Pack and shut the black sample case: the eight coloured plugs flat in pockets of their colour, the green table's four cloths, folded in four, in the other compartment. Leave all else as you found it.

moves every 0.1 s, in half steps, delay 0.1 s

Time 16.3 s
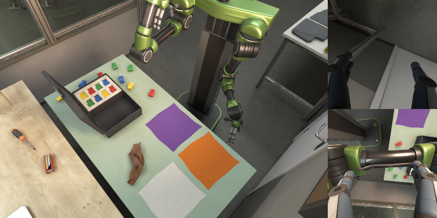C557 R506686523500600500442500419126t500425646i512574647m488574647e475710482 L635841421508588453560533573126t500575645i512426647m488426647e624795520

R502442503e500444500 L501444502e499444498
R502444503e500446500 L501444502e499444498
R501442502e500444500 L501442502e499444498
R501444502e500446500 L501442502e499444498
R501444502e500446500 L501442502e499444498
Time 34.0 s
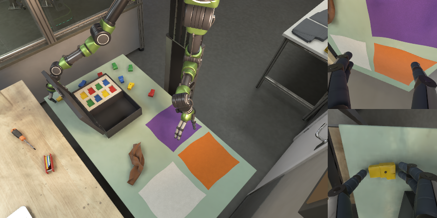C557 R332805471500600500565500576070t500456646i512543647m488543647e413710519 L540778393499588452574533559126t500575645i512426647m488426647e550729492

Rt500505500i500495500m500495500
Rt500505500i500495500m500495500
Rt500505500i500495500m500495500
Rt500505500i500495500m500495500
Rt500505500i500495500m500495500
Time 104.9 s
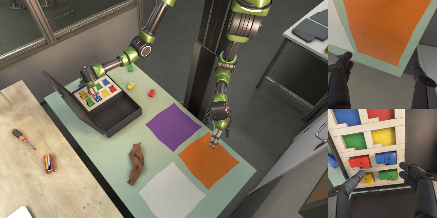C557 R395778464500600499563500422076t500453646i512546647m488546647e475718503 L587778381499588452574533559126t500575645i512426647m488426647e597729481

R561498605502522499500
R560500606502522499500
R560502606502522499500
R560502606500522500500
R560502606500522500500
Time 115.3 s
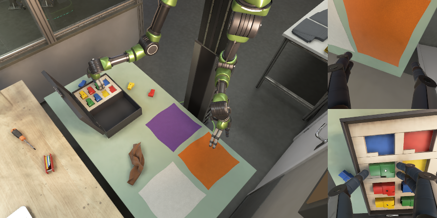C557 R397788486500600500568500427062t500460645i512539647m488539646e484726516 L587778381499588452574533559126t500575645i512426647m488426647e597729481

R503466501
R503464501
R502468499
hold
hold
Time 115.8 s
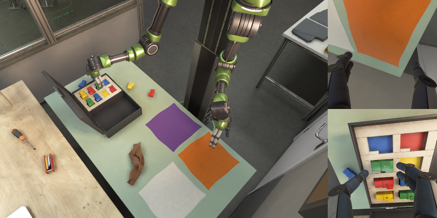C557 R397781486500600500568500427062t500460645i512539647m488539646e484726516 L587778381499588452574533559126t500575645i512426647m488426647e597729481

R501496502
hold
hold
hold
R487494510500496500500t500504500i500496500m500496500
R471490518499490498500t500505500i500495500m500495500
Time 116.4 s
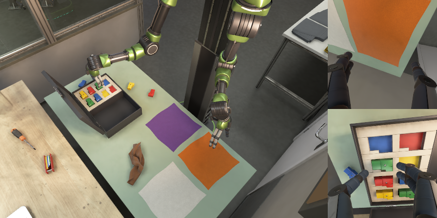C557 R397780486500600500568500427062t500460645i512539647m488539646e484726516 L587778381499588452574533559126t500575645i512426647m488426647e597729481

R447488532499480498500t500501500i500499500m500499500
R429488541500470500500t500504500i500497500m500497500
R417492548500460500500t500502500
R411496549498456501500t500504500i500497500m500497500
R411504549498456501500t500500501i500499500m500499500
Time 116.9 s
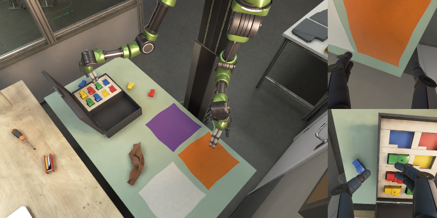C557 R384779493501600500580499441053t500465645i512535647m488535647e478724517 L587778381498588452574533559126t500575645i512426647m488426647e597729481

R410512548499458503500
R415522545501458502500t500499500
R421534539501458502500
R437554527499462503500
R455570515499470503500
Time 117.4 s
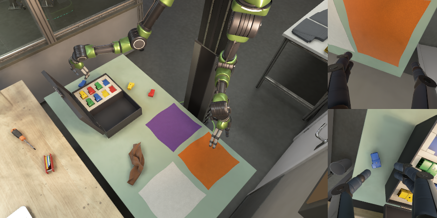C557 R366783502501600500594499467052t500465645i512534647m488534647e466718520 L587778381498588452574533559126t500575645i512426647m488426647e597729481

R475572506
R489562502
R497540499
hold
hold
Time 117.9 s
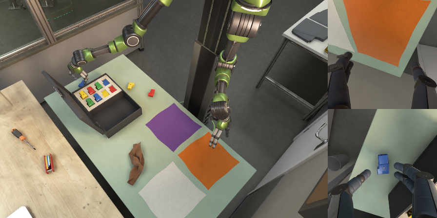C557 R361796503500600500597500477052t500465645i512534647m488534647e458712520 L587778381499588452574533559126t500575645i512426647m488426647e597729481

hold
hold
R503506501
R505516501
R505530501
R508538502500502500500
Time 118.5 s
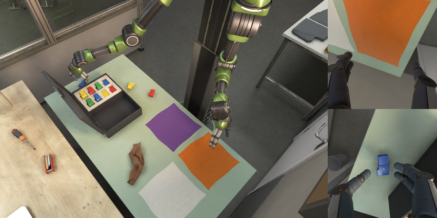C557 R362798503500600500597500477052t500465645i512534647m488534647e458712520 L587778381499588452574533559126t500575645i512426647m488426647e597729481

R507538500
R507532500
R504518500
hold
hold
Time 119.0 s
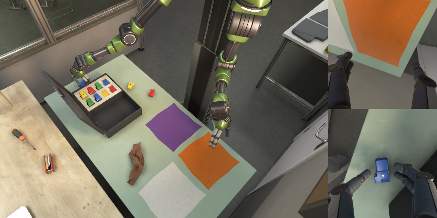C557 R362805503500600500597500476052t500465645i512534647m488534647e454709518 L587778381499588452574533559126t500575645i512426647m488426647e597729481

hold
Rt500504500i500496500m500496500
Rt500505500i500495500m500495500
Rt500505500i500495500m500495500
Rt500505500i500495500m500495500
Rt500505500i500495500m500495500
Rt500505500i500495500m500495500
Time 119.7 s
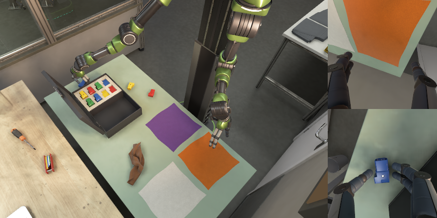C557 R362805503500600500597500476041t500471645i512529647m488529647e454709518 L587778381499588452574533559126t500575645i512426647m488426647e597729481

Rt500505500i500495500m500495500
Rt500505500i500495500m500495500
Rt500505500i500495500m500495500
Rt500499500i500495500m500500499
Rt500503499i500498499m500498499
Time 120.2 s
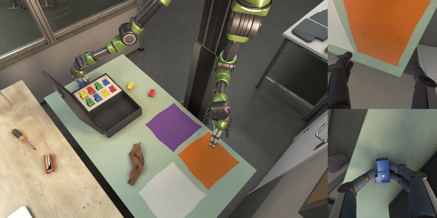C557 R362805503500600500597500476029t500477646i512522647m488523647e454709518 L587778381499588452574533559126t500575645i512426647m488426647e597729481

Rt500507497i500496498m500495498
Rt500512496i500494497m500492498
Ri500493498m500491498
Ri500492498
hold
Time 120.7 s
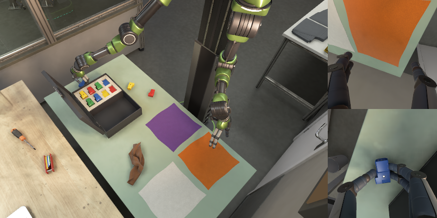C557 R362805503500600500597500476027t500478645i512521646m488523646e454709518 L587778381499588452574533559126t500575645i512426647m488426647e597729481

hold
hold
hold
R503496501
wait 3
R503480501
R502462503
R502438503500506500500
R506424506500514500500
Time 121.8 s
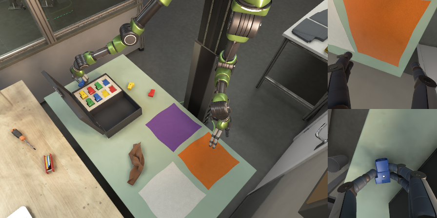C557 R362802503500600500597500476026t500478645i512521646m488523646e455710519 L587778381499588452574533559126t500575645i512426647m488426647e597729481

R509422504500526500500
R515428505500538500500
R519440505500546500500
R520448506500550500500
R523456507500550500500
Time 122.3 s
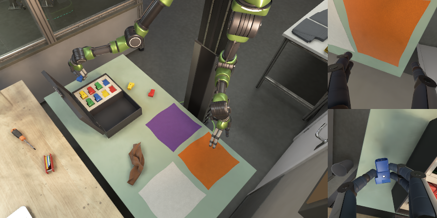C557 R364788504500600500591500459026t500478645i512521646m488523646e461715520 L587778381499588452574533559126t500575645i512426647m488426647e597729481

R521460508500552500500
R521464508500552500500
R520468506500552500500
R519472505500550500500
R521478504500550500500
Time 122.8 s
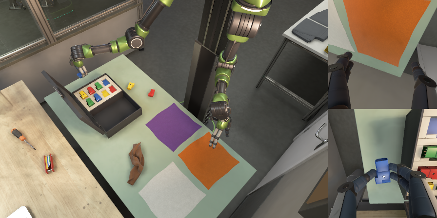C557 R368781506499600499570500429026t500478645i512521646m488523646e463716519 L587778381499588452574533559126t500575645i512426647m488426647e597729481

R521482504499550503500
R521486504499550505500
R521488504498550508500
R522490501496548512500
R522490501493548516500
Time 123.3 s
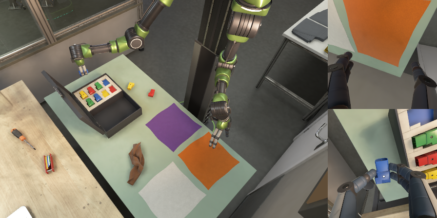C557 R372777506496600499538501408026t500478645i512521646m488523646e463716517 L587778381499588452574533559126t500575645i512426647m488426647e597729481

R522490501493546519500
R522490501491546520500
R524492502489544521500
R523490500486542523500
R526492501486542523500
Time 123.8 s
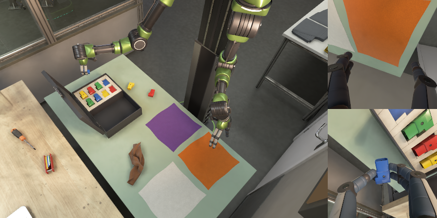C557 R375776506482598496507497400026t500478645i512521646m488523646e469720519 L587778381499588452574533559126t500575645i512426647m488426647e597729481

R523492500484542524500
R523494500482540525500
R523494500479540524500
R523494500478540522500
R523494500477540521500
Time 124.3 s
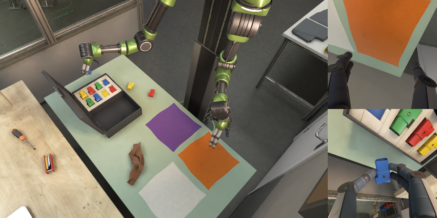C557 R379774506464593492480484403026t500478645i512521646m488523646e478725522 L587778381499588452574533559126t500575645i512426647m488426647e597729481

R523494500476538522500t500509498m500490497
R523496500475538520500
R523496500472538519500
R523496500471538518500
R524496497470538516500
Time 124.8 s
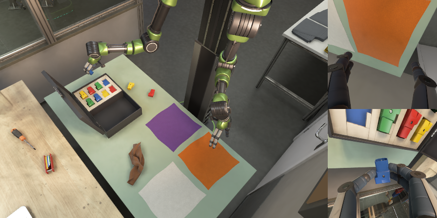C557 R383774506449586489460466415026t500478645i512520646m488522646e485728524 L587778381499588452574533559126t500575645i512426647m488426647e597729481

R522494498468536512500
R522496498468536510500
R522496498468538505500
R522496498468538501500
R521496497466538497500
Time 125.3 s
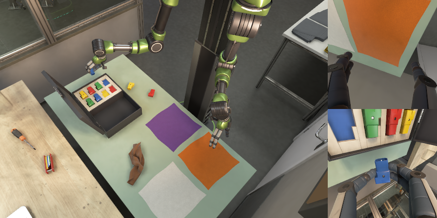C557 R387773505439578486444445437026t500478645i512520646m488522646e493730527 L587778381499588452574533559126t500575645i512426647m488426647e597729481

R520496498466538495500
R519496496466538495500
R518496499470536493500
R513496499478526495500
hold
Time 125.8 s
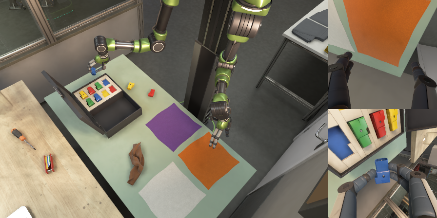C557 R390772504437576486430436469026t500478645i512520646m488522646e495731529 L587778381499588452574533559126t500575645i512426647m488426647e597729481

hold
hold
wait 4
R501500502
hold
hold
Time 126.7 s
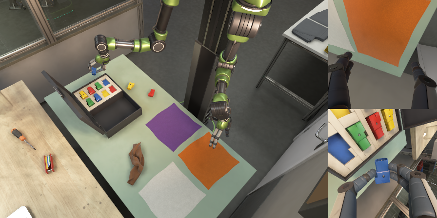C557 R391772504438577485427436476026t500478645i512520646m488522646e496731529 L587778381499588452574533559126t500575645i512426647m488426647e597729481

hold
R506498499489512497500
R511498498479524496500
R514498496471534494500
R514498496468538494500
R514496496467538492500
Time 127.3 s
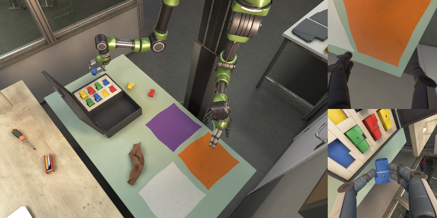C557 R392772504437577485424436489026t500478645i512520646m488522646e496731530 L587778381499588452574533559126t500575645i512426647m488426647e597729481

R514498496467538492500
R514498496468538489500
R514498496468538486500
R511498496471538483500
R510498497474538481500
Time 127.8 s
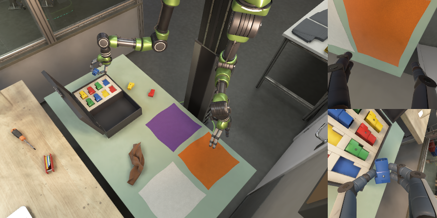C557 R395772503439578485422444528026t500478645i512520646m488522646e499732532 L587778381499588452574533559126t500575645i512426647m488426647e597729481

R510498497477536477500
R510498497477536474500
R510498497479538473500
R510498497482538471500
R508498498485538472500
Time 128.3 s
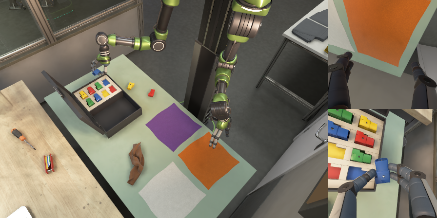C557 R396772502448584486425462553026t500478645i512520646m488522646e496731532 L587778381499588452574533559126t500575645i512426647m488426647e597729480

R508498498487538471500
R510498497489538470500
R509498495490538468500
R507498496491540470500
R507498496493540469500
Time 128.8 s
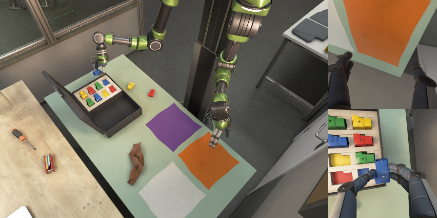C557 R398773501463592490436483575026t500478645i512520646m488522646e492730531 L587778381499588452574533559126t500575645i512426647m488426647e597729481

R508498498494540471500
R507498496497542472500
R510500497498542473500
R509500495499544475500
R509500495500544477500
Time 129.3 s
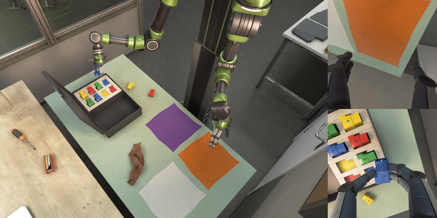C557 R399773500481598495459497591026t500478645i512520646m488522646e487729531 L587778381499588452574533559126t500575645i512426647m488426647e597729481

R509500495501546478500
R509500495502546480500
R510502497501546483500
R510502497502548487500
R511502496501550490500
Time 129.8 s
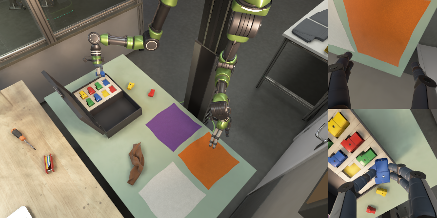C557 R401773499496600499489501599026t500478645i512520646m488522646e486729530 L587778381499588452574533559126t500575645i512426647m488426647e597729481

R511502496501550495500
R511502496501550497500
R511504496500550500500
R511504496500550500500
R511504496499550503500
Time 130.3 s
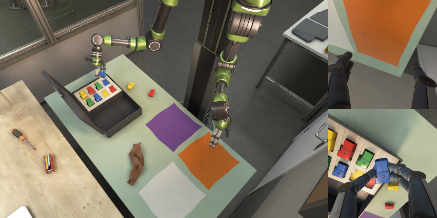C557 R403774498501600500524500597026t500478645i512520646m488522646e491730530 L587778381499588452574533559126t500575645i512426647m488426647e597729481

R511504496501552502500
R511506496501552502500
R511508496500550500500
R511512496498550501500
R511516496498548501500
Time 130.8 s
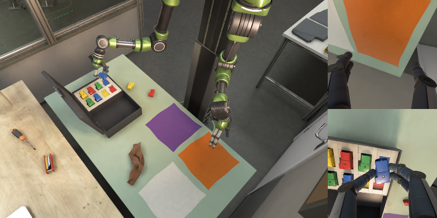C557 R405776497500600500557499582026t500478645i512520646m488522646e498732531 L587778381499588452574533559126t500575645i512426647m488426647e597729481

R511522496501538502500
R511526496501526502500
R510522497
hold
R503504501500502500500
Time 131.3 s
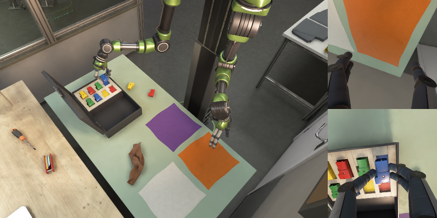C557 R407780496500600500575500566026t500478645i512520646m488522646e503733531 L587778381499588452574533559126t500575645i512426647m488426647e597729481

hold
R501498502
hold
R503506501
R503520501
R504530500
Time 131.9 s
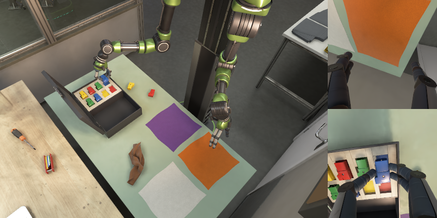C557 R407781496500600500576500565026t500478645i512520646m488522646e503733531 L587778381499588452574533559126t500575645i512426647m488426647e597729481

R503530501
R503524501
R503518501
R503514501
hold
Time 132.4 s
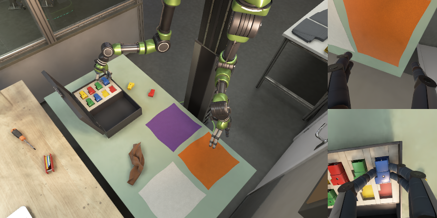C557 R407786496500600500576500565026t500478645i512520646m488522646e503733531 L587778381499588452574533559126t500575645i512426647m488426647e597729480

hold
hold
hold
Rt500505499i500497499m500495499
Rt500499500i500499500m500499500
Rt500499500i500502500m500502500
